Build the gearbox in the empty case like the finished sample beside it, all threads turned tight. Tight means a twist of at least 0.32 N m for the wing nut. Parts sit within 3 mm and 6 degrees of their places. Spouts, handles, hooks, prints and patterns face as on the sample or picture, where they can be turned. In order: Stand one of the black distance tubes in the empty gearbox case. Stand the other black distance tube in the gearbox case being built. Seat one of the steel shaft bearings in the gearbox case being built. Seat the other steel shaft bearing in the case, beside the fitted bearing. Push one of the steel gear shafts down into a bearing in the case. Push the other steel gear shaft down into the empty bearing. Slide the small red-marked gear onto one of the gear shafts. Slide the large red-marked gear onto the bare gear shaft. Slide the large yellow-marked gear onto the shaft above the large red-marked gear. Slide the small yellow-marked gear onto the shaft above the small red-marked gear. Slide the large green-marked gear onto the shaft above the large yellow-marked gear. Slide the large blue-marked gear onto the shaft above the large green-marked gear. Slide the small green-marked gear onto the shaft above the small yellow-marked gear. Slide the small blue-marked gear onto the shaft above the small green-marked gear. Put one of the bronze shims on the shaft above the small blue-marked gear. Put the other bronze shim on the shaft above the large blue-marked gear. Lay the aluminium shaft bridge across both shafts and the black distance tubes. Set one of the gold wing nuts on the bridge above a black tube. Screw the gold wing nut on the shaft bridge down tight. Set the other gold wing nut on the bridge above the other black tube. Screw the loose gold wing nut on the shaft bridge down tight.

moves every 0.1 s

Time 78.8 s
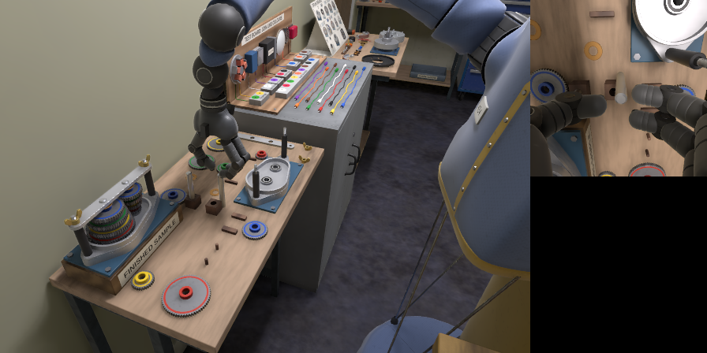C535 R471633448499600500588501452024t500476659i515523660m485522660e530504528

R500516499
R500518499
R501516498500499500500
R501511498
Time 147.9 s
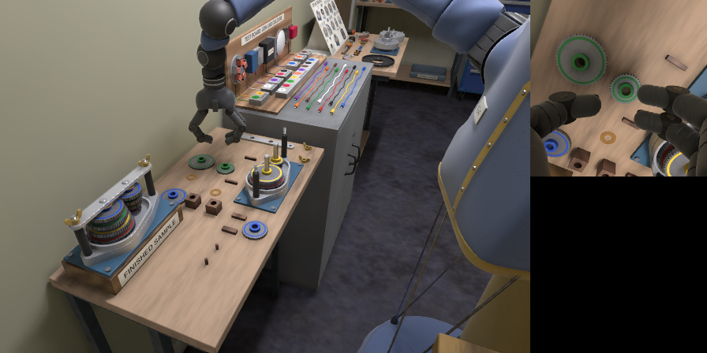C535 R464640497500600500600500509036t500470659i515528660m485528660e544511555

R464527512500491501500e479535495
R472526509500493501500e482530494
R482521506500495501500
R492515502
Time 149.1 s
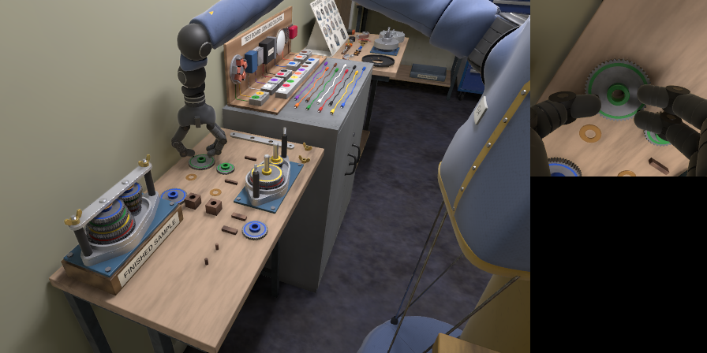C535 R450654502499600500598501521035t500470659i515528660m485528660e536524552

R501508500
R501509499
R501507499t500506500i500495500m500495500
R501504499
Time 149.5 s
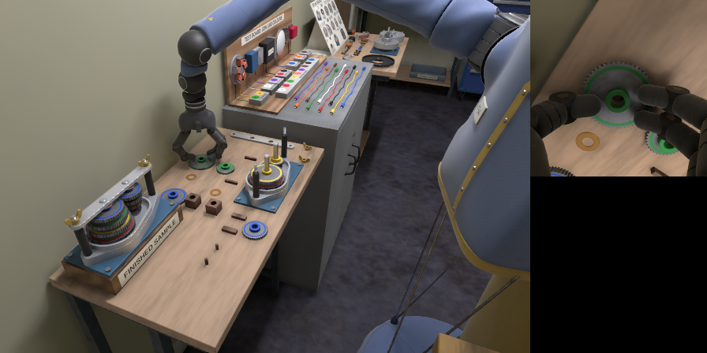C535 R450658502500600500598500521033t500472659i515527660m485527660e535527552

Rt500505500i500495500m500495500
R501499499t500503500i500495500m500495500
Rt500497500i500495500m500495500
Ri500495500m500495500
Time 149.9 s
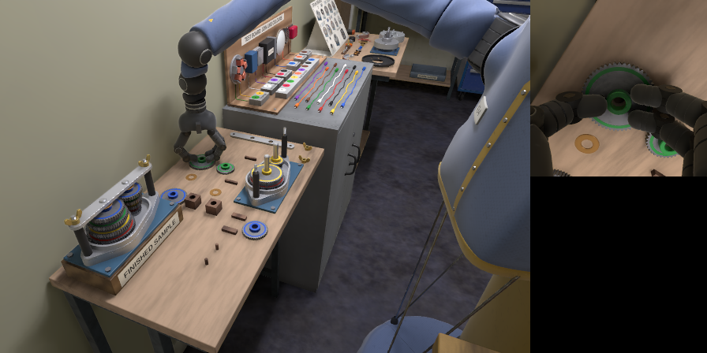C535 R450659502499600500598501521022t500476659i515521660m485520660e535527552

Ri500495500m500495500
Ri500495500m500495500
Ri500495500m500499500
Ri500495500m500501500
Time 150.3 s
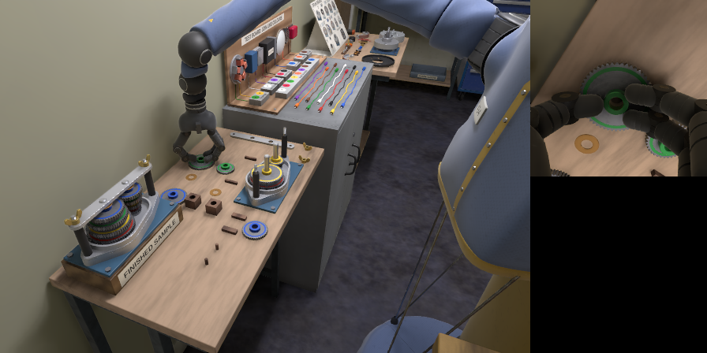C535 R450659502499600500598501521020t500473659i515515660m485515660e535527552

Ri500495500m500502500
Rt500506499i500498499m500497499
Rt500512496i500496497m500492497
R501498499t500512495i500495496
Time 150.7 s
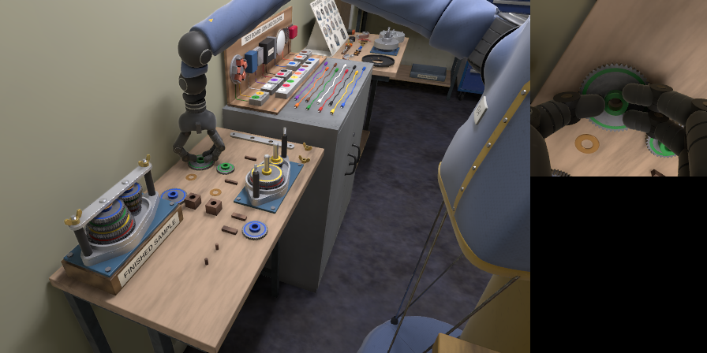C535 R450659502499600500598501521017t500475659i515513661m485516660e535527552

R501496499t500511495i500492495m500492496
R501494499t500511495i500490494m500489495
R501490498t500513493i500489493m500488493
R502485497t500515492i500487492m500486493
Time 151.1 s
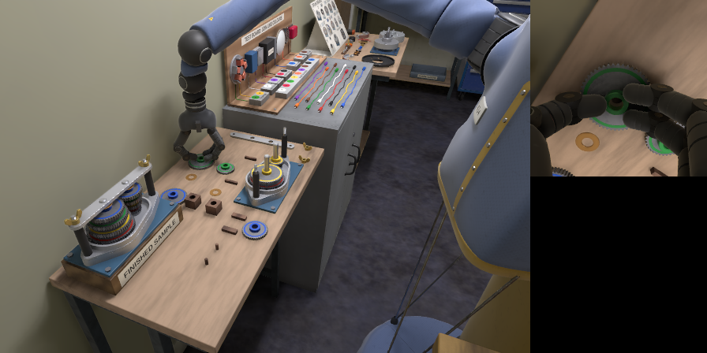C535 R450658502499600500598500521016t500476659i515514661m485516661e536526552

R505481496t500517490i500486491m500485491
R510476492500501500500t500519489i500485490m500484490
R518472487
R526469482500501500500e511483505
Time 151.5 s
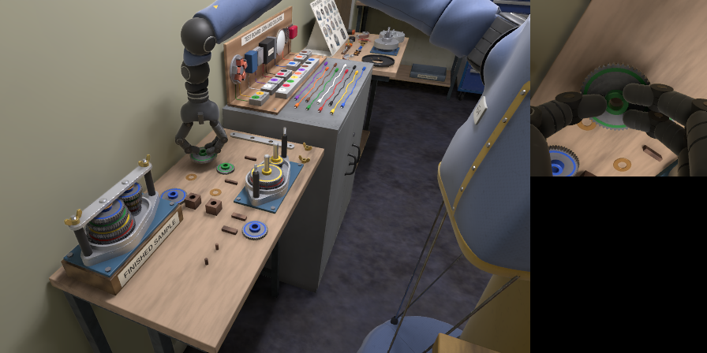C535 R454649499499600500598501520016t500476659i515514661m485516661e539521554

R533468478500502499500e512482505
R536468474500502499500e512483505
R538471473500502499500e512484505
R539473472e511486504
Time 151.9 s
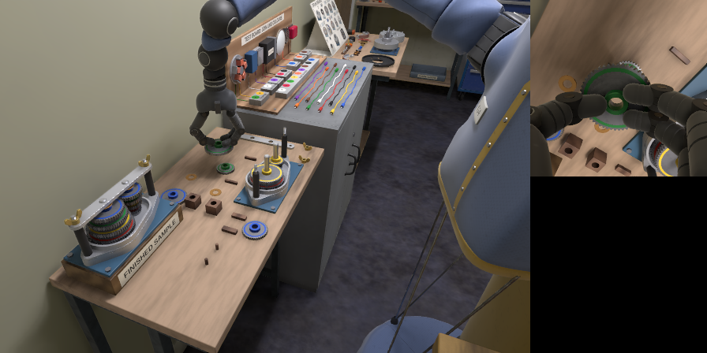C535 R469636489499600501598501517016t500476659i515514661m485516661e545513556

R539474471500502499500e510487503
R540476471500502499500e509488503
R541478471500502499500e507488501
R542482470500502499500e505489499
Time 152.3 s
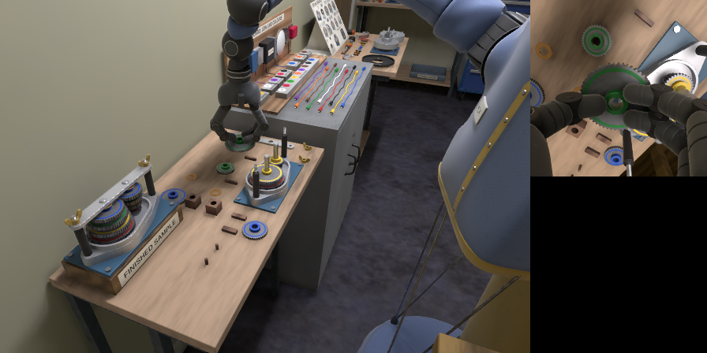C535 R486627478499600501599501515016t500476659i515514661m485516661e549506557

R540486471e503492498
R535492474499501499500e501496498
R528499479499501499500e498500497
R518505486e497504499
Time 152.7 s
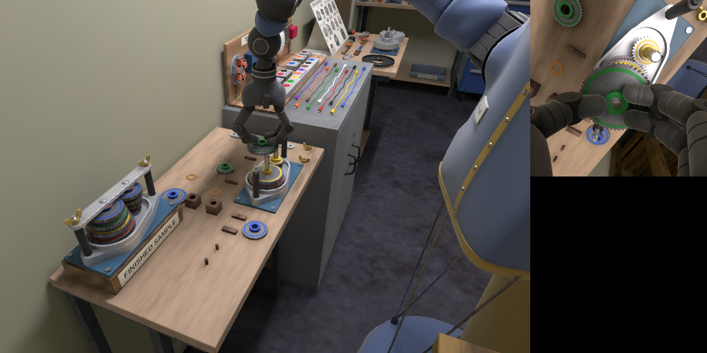C535 R500624467499600501599501512016t500476659i515514661m485516661e550503556

R509508492
R504507497
hold
R501498499500501500500
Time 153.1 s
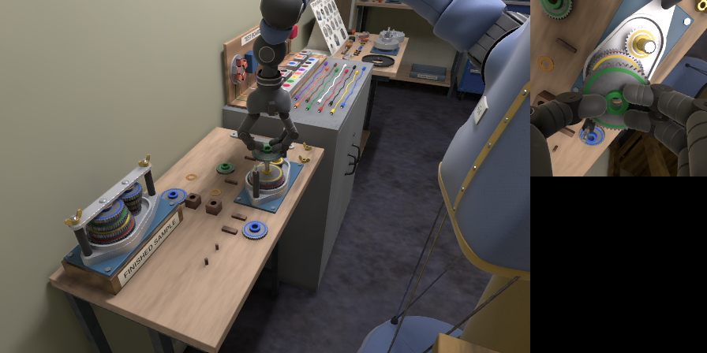C535 R503627466500600500599500512016t500476659i515514661m485516661e548505556

hold
hold
hold
R500499498499500502500
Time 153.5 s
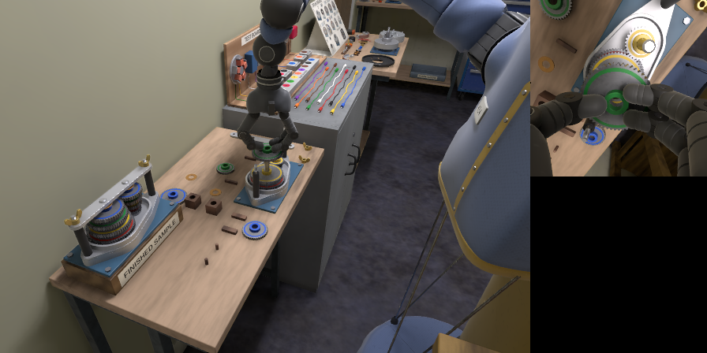C535 R502627466499600500599501512016t500476659i515514661m485516661e548505556

R500500498498500503500
R500501499498500503500
R500504499498500502500
R500508499
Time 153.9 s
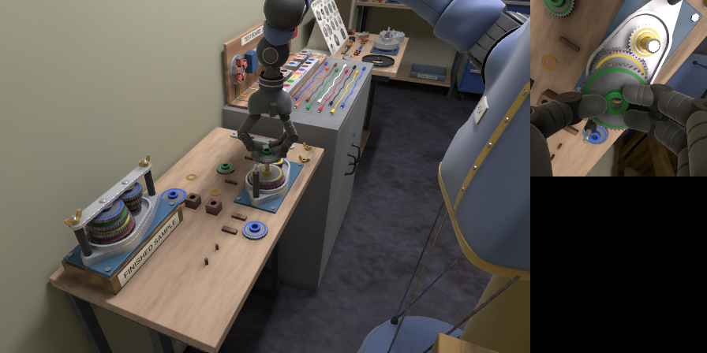C535 R502629466496600497599505511016t500476659i515514661m485516661e550507558

R501513499
R501517499
R500518500e495512502
R500517500e495511501
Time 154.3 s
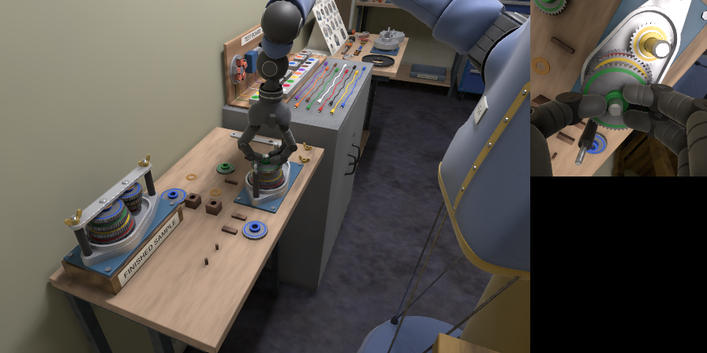C535 R502637466496600497599504511016t500476659i515514661m485516661e547512559

R501513499e496510501
R501508499t500514492i500488493m500487492
Rt500505498i500496498m500495498
R501497499t500499500i500501500m500501500
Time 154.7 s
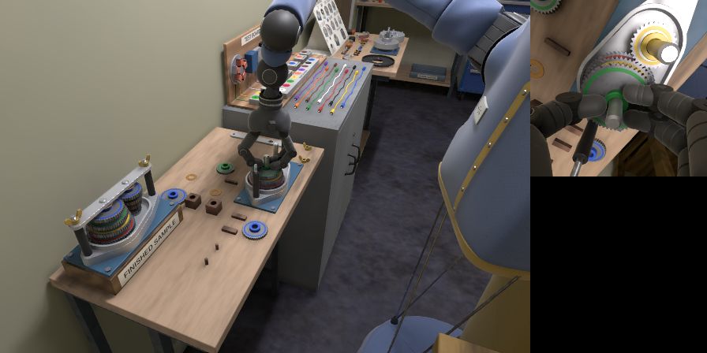C535 R502641466496600497599505511016t500476660i515514661m485516661e546514559

Rt500498500i500502500m500502500
Rt500496500i500504500m500504500
Rt500493500i500511500m500509500
Rt500497499i500510499
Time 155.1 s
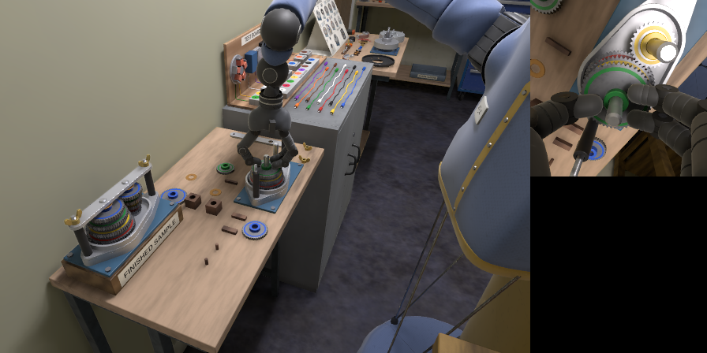C535 R502640466496600497599505511028t500471659i515521661m485522661e546514559

Rt500500499
hold
R501498499t500502500m500501499
R501494499
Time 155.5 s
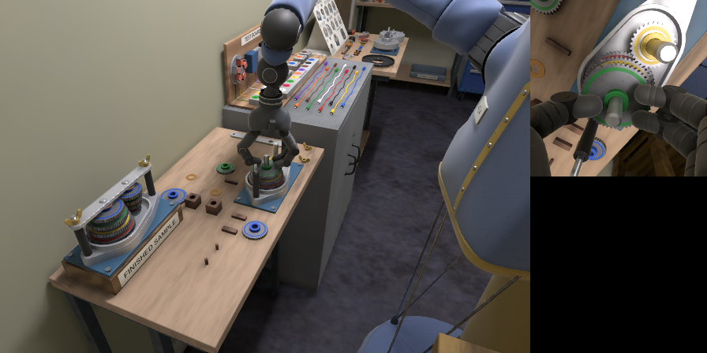C535 R502640466496600497599505511031t500472659i515525660m485525660e546514559

R501487499
R501478498
R500472498
R497474498501499500500e507485499
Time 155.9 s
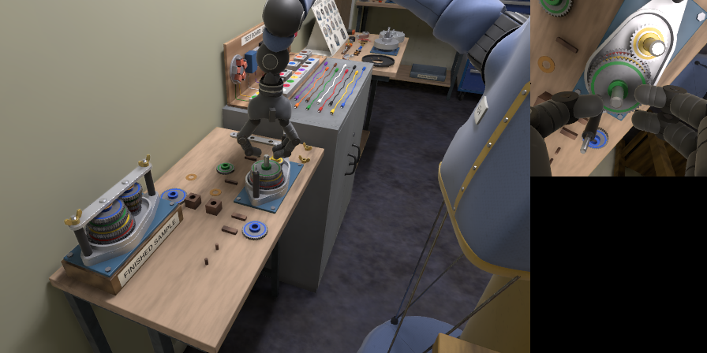C535 R502631466495600497599505512030t500473659i515525660m485525660e549510559

R492481498501498500500t500498500i500503500m500503500e503488496
R480488496501497499500e495494492
R468495494501495499500e487500486
R456501492501493499500e480504480
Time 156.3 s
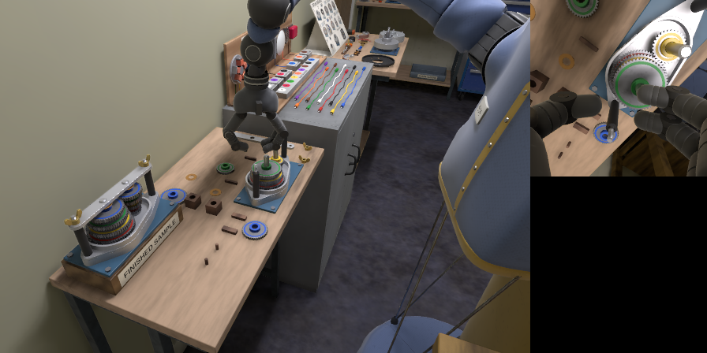C535 R491627464497600498598504518035t500471659i515528660m485528660e547506554

R450506491501492500500e476506476
R447509491501492500500e474508473
R447511492501492500500e474509471
R448513492501492500500e473513470
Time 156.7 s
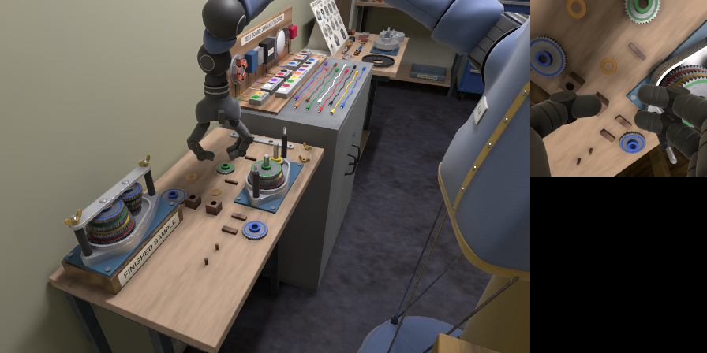C535 R468632461499600498596501529035t500471659i515528660m485528660e536508542

R448514492501492501500e473513468
R449517492501492501500e473515466
R450520491501492501500e473518464
R454524492501493501500e475521466
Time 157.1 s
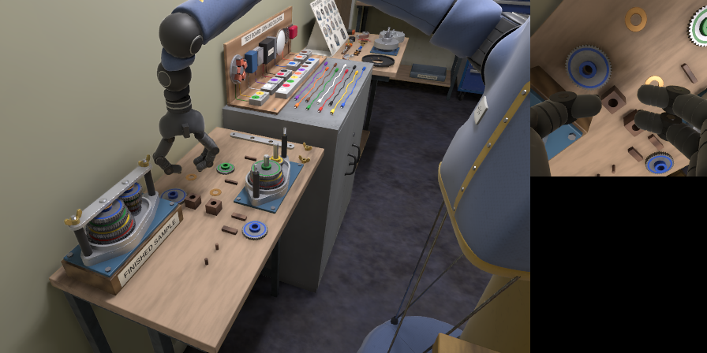C535 R446640458501600499591500540035t500471659i515528660m485528660e524514527

R460526493501494501500
R473527496501495501500
R486526497
R496520499
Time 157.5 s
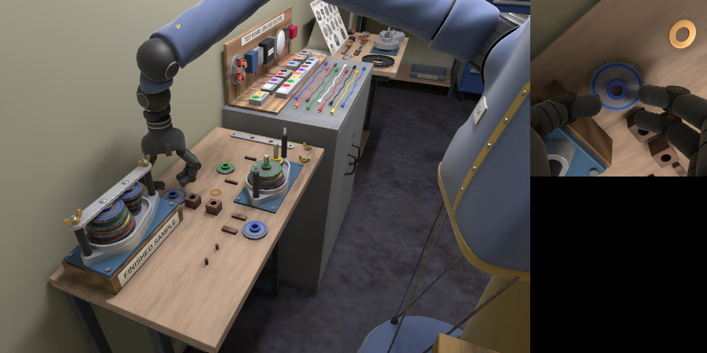C535 R436652457501600500589499545035t500471659i515528660m485528660e517522517

R500513499
R501506499
hold
hold
hold
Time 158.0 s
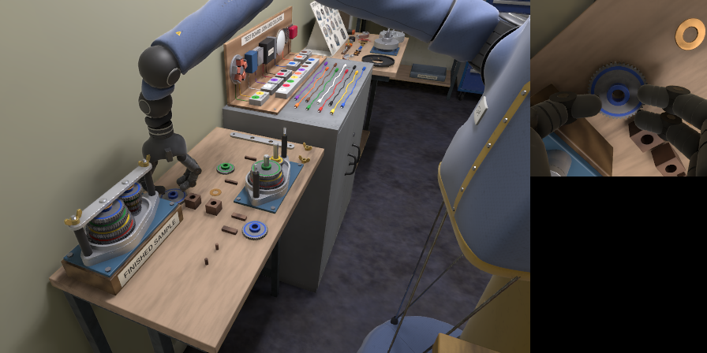C535 R436654457500600500589500545035t500471659i515528660m485528660e516525517

R501502499
R501506500
R501509500
R501508499500500501500t500506500i500496500m500496500
